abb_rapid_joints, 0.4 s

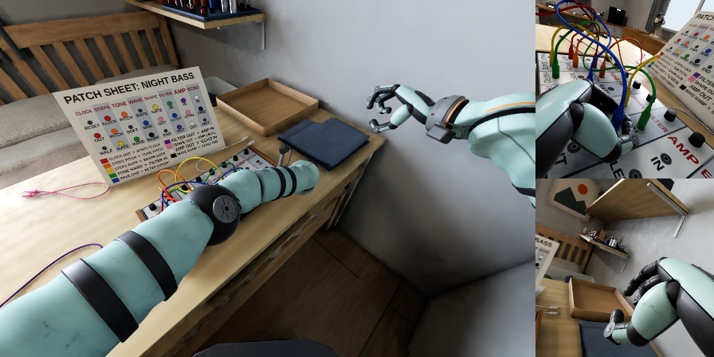R joints 35 70 -1 122 76 -54 62, 545 -240 1097, 44 52 -73, 83 5 55, 13, tips 14 22 91, 14 57 91, 5 37 62. L joints 99 -10 -121 29 -153 133 -27, 600 50 862, 74 46 -50, 53 -85 -1, 0, tips 15 -34 90, 16 -42 91, 6 -38 53. Torso joints 201. Base. Head -3 38. Camera 172 -7 1320, 67 -4 -74, -5 -100 1
T_ROB_R: MoveAbsJ [35.0,69.9,-1.2,122.2,76.2,-54.3,61.9], vmax, fine, tool0;
T_ROB_R: g_MoveTo 12.7;
T_ROB_R: Set_thumb [14.2,21.7,90.7];
T_ROB_R: Set_index [14.2,57.3,91.3];
T_ROB_R: Set_middle [5.2,36.8,62.2];
T_ROB_L: MoveAbsJ [98.9,-10.0,-121.4,28.7,-153.0,133.4,-27.2], vmax, fine, tool0;
T_ROB_L: g_MoveTo 0.0;
T_ROB_L: Set_thumb [15.1,-34.4,89.8];
T_ROB_L: Set_index [16.1,-41.6,91.5];
T_ROB_L: Set_middle [5.7,-38.1,52.7];
Set_torso [201.5];
Set_base [0.0,0.0,0.0];
Set_head [-2.7,37.5];

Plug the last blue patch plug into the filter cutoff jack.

T_ROB_R: g_MoveTo 12.9;
T_ROB_R: Set_thumb [13.9,21.5,90.0];
T_ROB_R: Set_index [13.9,57.1,91.2];
T_ROB_R: Set_middle [5.2,36.9,62.4];
T_ROB_L: MoveAbsJ [99.3,-9.5,-121.3,30.0,-152.9,133.8,-26.7], vmax, fine, tool0;
T_ROB_L: Set_thumb [17.1,-46.3,82.8];
T_ROB_L: Set_index [19.2,-30.1,83.0];
T_ROB_L: Set_middle [5.7,-38.1,52.9];
Set_head [-2.6,37.5];
